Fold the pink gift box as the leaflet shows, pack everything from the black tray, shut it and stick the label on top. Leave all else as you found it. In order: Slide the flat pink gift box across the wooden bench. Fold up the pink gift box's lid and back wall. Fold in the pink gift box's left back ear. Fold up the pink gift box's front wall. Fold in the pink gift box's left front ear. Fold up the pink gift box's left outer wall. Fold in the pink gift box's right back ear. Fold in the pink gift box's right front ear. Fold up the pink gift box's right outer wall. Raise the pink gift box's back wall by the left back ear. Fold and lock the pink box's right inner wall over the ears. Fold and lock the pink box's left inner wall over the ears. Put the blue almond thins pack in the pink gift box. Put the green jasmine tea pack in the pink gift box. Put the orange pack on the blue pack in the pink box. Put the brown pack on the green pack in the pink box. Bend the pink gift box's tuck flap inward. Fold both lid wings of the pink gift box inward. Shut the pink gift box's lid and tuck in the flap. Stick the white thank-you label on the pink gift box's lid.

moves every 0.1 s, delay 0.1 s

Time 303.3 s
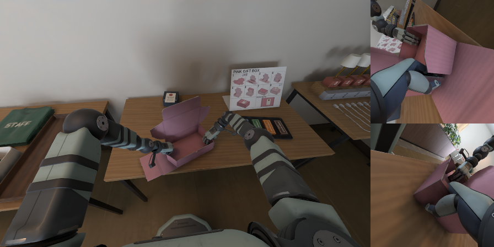C549 R536677361494600498413494451004t514532603i517548605m503549604r490549601e561597314 L472675342490598519407497464000t513469603i518460604m505458604r489457602e436566303

Rt501512496i500492497
R503517494i499493498
Rt501512497m500498500 Lm499511493
Rt501511497
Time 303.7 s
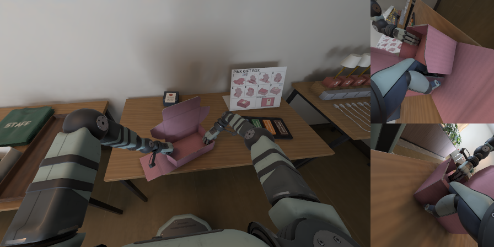C549 R537677361494600498413494451005t513531603i517548605m504549604r490549602e562597313 L472675342490598519407497464000t513469603i518460604m505458604r489457602e437566303

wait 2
R503516494 L499505497t504484494i499507496m500506497r501502499
L499504497t501500500i500501500m500501500r500501500
L500502497t500501500i500499500m500499500r500499500
L500501498
L501500499t501500500i500499500m500499500r500499500
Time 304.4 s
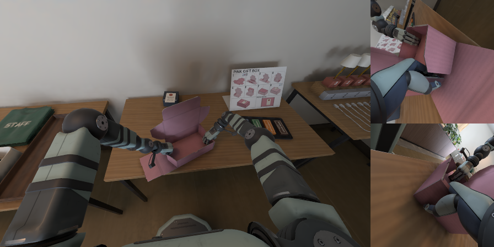C549 R536677360494600498413494451005t513531604i517548605m504549604r490549602e562597313 L472675341490598518407497464001t512471604i518459604m505457605r489455602e437565303

L501499500i500499500m500499500
L501498501t501504500i500494500m500495500r500495500
L501496501t501508500i500488501m500490500r500488499
L502489500500498500500i500488501m499488500r501488499
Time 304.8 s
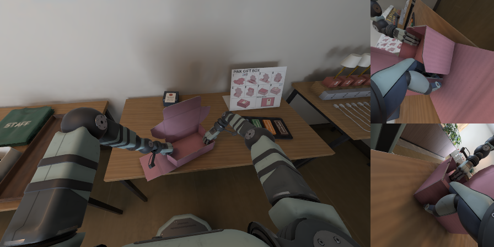C549 R537677360494600498413494451005t513531604i517548605m504549605r490549602e562597313 L472675341490598518407497464004t512472604i518457604m505455604r489453602e436564302

L503480499500496500500t500504501i500491501m499492501r501493500e496482496
L504467498500494499500t500500501r501499501
L507458497500492498500t500499500
L514458501500491498500m499500500
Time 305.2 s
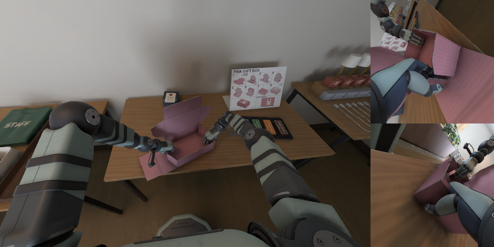C549 R537677360494600497413493451005t513531604i517548605m504549605r490550602e562597313 L472666340489598517409497459023t513479605i518444605m504444605r490442602e435557300

L524464508500490498500
L534480517499491499500
L542495524499492499500
L546502527499492498500
